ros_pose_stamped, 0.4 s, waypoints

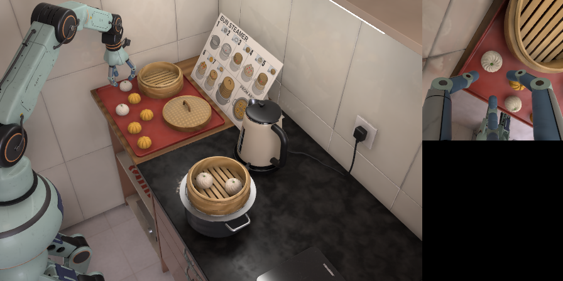R 468 423 78, 3 2 -100, 10 -99 -2, 57, tips 0 -36 146, 32 18 147, -32 19 147. Base. Camera 38 -1018 1159, 36 61 -70, 86 -51 0
pose: {position: {x: 0.4678, y: 0.4230, z: 0.0784}, orientation: {x: -0.998, y: -0.052, z: -0.017, w: 0.010}}
gripper: {position: 0.0572}
thumb: {thumb_x: 0.0000, thumb_y: -0.0364, thumb_z: 0.1465}
index: {index_x: 0.0318, index_y: 0.0181, index_z: 0.1467}
middle: {middle_x: -0.0316, middle_y: 0.0188, middle_z: 0.1466}
base: {forward: 0.0000, left: 0.0000, turn_left: 0.000}

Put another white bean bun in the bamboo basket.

pose: {position: {x: 0.4684, y: 0.4261, z: 0.0594}, orientation: {x: -0.998, y: -0.052, z: -0.017, w: 0.010}}
gripper: {position: 0.0647}
thumb: {thumb_x: 0.0000, thumb_y: -0.0404, thumb_z: 0.1465}
index: {index_x: 0.0349, index_y: 0.0201, index_z: 0.1467}
middle: {middle_x: -0.0356, middle_y: 0.0198, middle_z: 0.1466}
base: {forward: -0.0001, left: -0.0001, turn_left: 0.000}
